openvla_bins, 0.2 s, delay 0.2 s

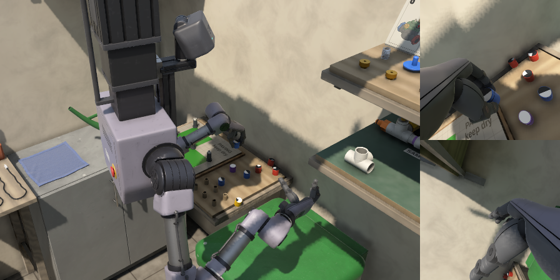R 291 140 1584, -3 -73 69, 98 12 17, 96, tips 15 -12 123, 26 105 124, 5 106 125, -16 106 122, -40 102 103. L 117 20 2168, 0 82 57, -82 33 -48, 20, tips 14 -32 123, 22 -67 125, 5 -67 125, -12 -43 55, -28 -40 51. Base. Camera 1385, 0 -82 -57

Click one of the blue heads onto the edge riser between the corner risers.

128 128 128 128 128 128 255 128 128 128 128 128 128 128 128 128 128 128 128 128 128 128 99 113 146 128 93 104 13 128 128 128 128 128 128 128 128 128 128 128 128 128 128 128 128 128 128
